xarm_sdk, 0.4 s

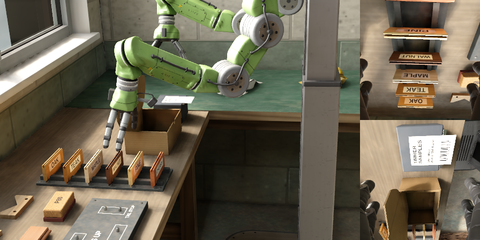R 429 -151 216, 0 25 -97, -100 1 0, 126, tips 18 -74 147, 18 74 147, -18 74 147, -18 -74 147. L 454 373 146, 21 0 -98, 0 100 -1, 126, tips 18 82 142, 18 -82 142, -18 -82 142, -18 82 142. Base. Camera -35 1810 745, 20 -92 -35, -98 -19 -5
right.set_servo_cartesian([429.3, -150.6, 215.8, -179.9, 14.7, -90.5])
right.set_gripper_position(850)
right.move_thumb(18.4, -73.8, 146.7)
right.move_index(18.4, 73.7, 146.7)
right.move_middle(-18.4, 73.7, 146.7)
right.move_ring(-18.4, -73.7, 146.7)
left.set_servo_cartesian([454.0, 373.2, 146.3, -179.7, 11.9, -179.7])
left.set_gripper_position(850)
left.move_thumb(18.4, 82.5, 141.5)
left.move_index(18.4, -82.2, 141.9)
left.move_middle(-18.4, -82.2, 141.9)
left.move_ring(-18.4, 82.2, 141.9)
base.move(0.0, 0.0, 0.0)

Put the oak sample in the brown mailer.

right.set_servo_cartesian([446.4, -145.0, 215.6, -179.9, 14.7, -90.0])
right.move_ring(-18.4, -73.6, 146.7)
left.set_servo_cartesian([535.9, 371.5, 130.7, -179.8, 11.9, -179.7])
left.move_index(18.4, -82.7, 141.6)
left.move_middle(-18.4, -82.7, 141.6)
left.move_ring(-18.4, 82.7, 141.6)
base.move(-0.1, 0.1, 0.0)
